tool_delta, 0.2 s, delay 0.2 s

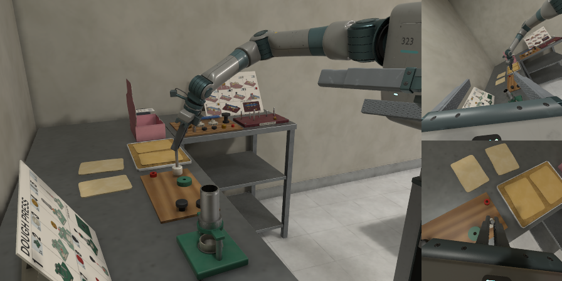R -143 447 1234, -41 90 13, 30 0 96, 11. L 219 106 526, -61 7 79, 73 44 52, 128. Base. Camera 583, 0 33 95, 100 1 0

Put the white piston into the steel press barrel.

R481437431507498484489 L500500499500500500500 B500500500
